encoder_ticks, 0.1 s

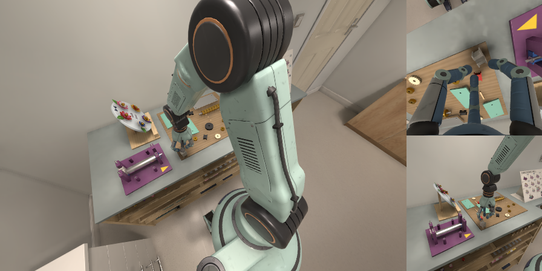R joints -13 23 121 -2 31 -25, 394 94 83, 0 0 -100, 77 64 0, 27, tips 0 -13 147, 33 19 147, -12 7 147. Torso joints 309. Base. Camera 33 176 691, 50 -27 -82, -47 -88 0
1898,2305,3429,2021,2401,1764,27,0,-13,147,33,19,147,-12,7,147,309,0,0,2048

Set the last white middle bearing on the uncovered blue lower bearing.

1900,2315,3434,2029,2382,1739,28,0,-13,147,33,19,147,-12,6,147,309,0,0,2048
